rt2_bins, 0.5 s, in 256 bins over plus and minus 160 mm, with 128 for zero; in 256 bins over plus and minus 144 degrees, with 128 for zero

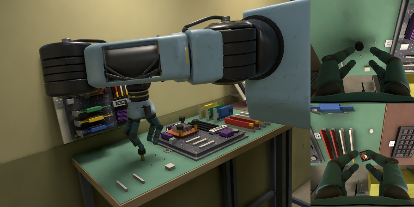R 385 -325 126, 0 0 -100, 0 -100 0, 16, tips 19 -16 131, 19 16 131, -19 16 131, -19 -17 131. L 416 223 68, 1 -1 -100, -4 -100 1, 33, tips 19 25 131, 19 -25 131, -19 -24 131, -19 24 131. Base. Camera -227 592 350, 82 -54 -22, -57 -82 -11

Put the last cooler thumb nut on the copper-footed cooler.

0 128 128 128 128 128 128 218 128 128 128 128 128 128 128 128 128 128 128 128 127 130 127 128 128 129 180 128 128 128 128 128 128 128 128 128 128 128 128 128 128 128
